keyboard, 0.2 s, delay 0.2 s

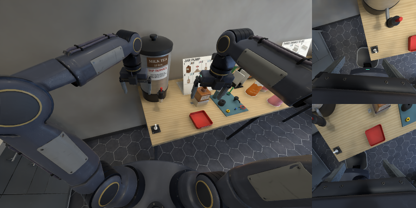R 228 342 334, 0 100 0, 100 0 -6, 110. L -93 360 387, 0 100 0, 100 0 -6, 110. Base. Camera 671, 0 77 64, 100 0 0

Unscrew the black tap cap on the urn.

R> a1 L> a1
